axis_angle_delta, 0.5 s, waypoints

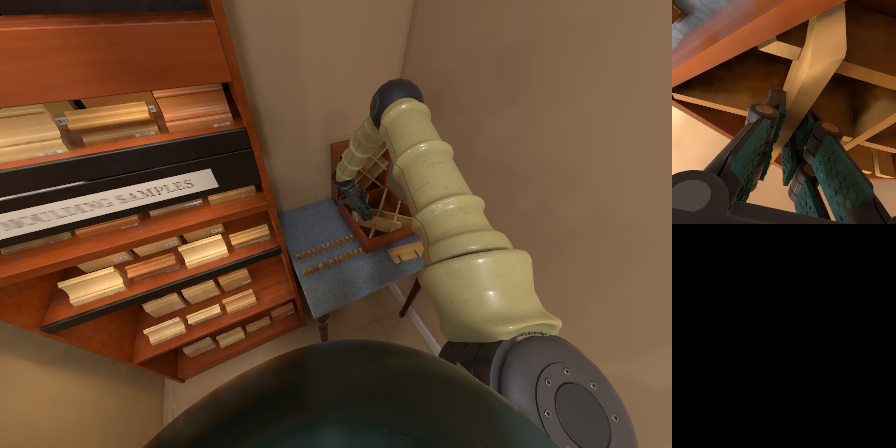R 760 -493 935, -40 -41 -82, 70 -71 1, 10. Base. Head -25 46. Camera 124 -34 1688, 63 -29 -72, -42 -91 0

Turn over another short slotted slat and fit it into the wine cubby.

position: 0.0 0.0 -3.2; rotation: -0.25 -0.04 -0.97 0.1; gripper: 0.0
base: 0.0 0.0 0.0
